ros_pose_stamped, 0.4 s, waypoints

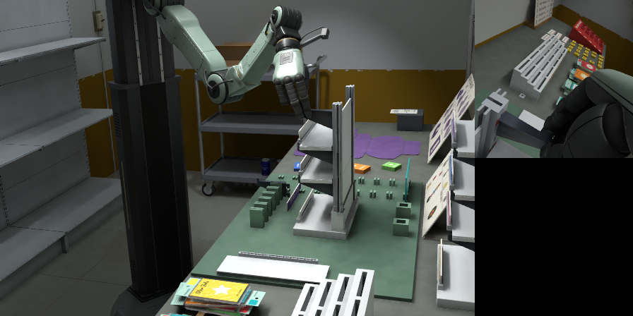R 787 -3 354, 17 13 -98, 62 -78 1, 0, tips 20 47 148, 30 63 150, 9 63 149, -13 51 67. Base. Camera 1916 -996 705, -79 54 -30, 58 81 -5
pose: {position: {x: 0.7870, y: -0.0030, z: 0.3545}, orientation: {x: -0.939, y: -0.328, z: -0.103, w: 0.032}}
gripper: {position: 0.0000}
thumb: {thumb_x: 0.0197, thumb_y: 0.0467, thumb_z: 0.1478}
index: {index_x: 0.0300, index_y: 0.0634, index_z: 0.1495}
middle: {middle_x: 0.0094, middle_y: 0.0628, middle_z: 0.1493}
ring: {ring_x: -0.0133, ring_y: 0.0514, ring_z: 0.0672}
base: {forward: 0.0000, left: 0.0000, turn_left: 0.000}

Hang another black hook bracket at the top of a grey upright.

pose: {position: {x: 0.7866, y: -0.0025, z: 0.3490}, orientation: {x: -0.942, y: -0.329, z: -0.069, w: 0.022}}
thumb: {thumb_x: 0.0210, thumb_y: 0.0686, thumb_z: 0.1390}
index: {index_x: 0.0277, index_y: 0.0527, index_z: 0.1453}
middle: {middle_x: 0.0074, middle_y: 0.0520, middle_z: 0.1435}
ring: {ring_x: -0.0133, ring_y: 0.0510, ring_z: 0.0674}
base: {forward: 0.0001, left: 0.0000, turn_left: 0.001}
